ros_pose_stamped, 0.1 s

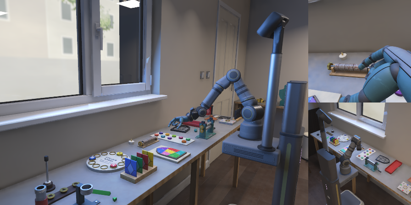R 489 234 128, 8 82 -57, 100 -10 0, 39, tips 12 4 104, 12 75 105, 6 36 62. Base. Camera -244 1458 524, 58 -80 -16, -80 -59 2
pose: {position: {x: 0.4887, y: 0.2339, z: 0.1277}, orientation: {x: -0.656, y: -0.594, z: -0.344, w: 0.315}}
gripper: {position: 0.0392}
thumb: {thumb_x: 0.0125, thumb_y: 0.0039, thumb_z: 0.1043}
index: {index_x: 0.0125, index_y: 0.0751, index_z: 0.1054}
middle: {middle_x: 0.0056, middle_y: 0.0363, middle_z: 0.0624}
base: {forward: 0.0000, left: 0.0000, turn_left: 0.000}

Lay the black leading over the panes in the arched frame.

pose: {position: {x: 0.5347, y: 0.1646, z: 0.1320}, orientation: {x: -0.657, y: -0.601, z: -0.335, w: 0.308}}
gripper: {position: 0.0395}
thumb: {thumb_x: 0.0126, thumb_y: 0.0035, thumb_z: 0.1043}
index: {index_x: 0.0125, index_y: 0.0753, index_z: 0.1054}
middle: {middle_x: 0.0056, middle_y: 0.0363, middle_z: 0.0626}
